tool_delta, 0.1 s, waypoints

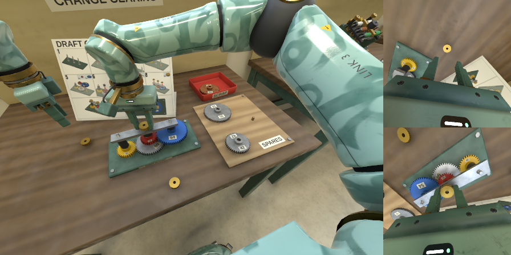R -145 306 280, 0 100 -1, -100 0 -6, 31. L -387 288 292, 0 100 0, -65 0 76, 42. Base. Camera 412, 0 75 66, 100 0 0

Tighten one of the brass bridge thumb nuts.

R501500500500500613494 L500500500500500501500 B500501500
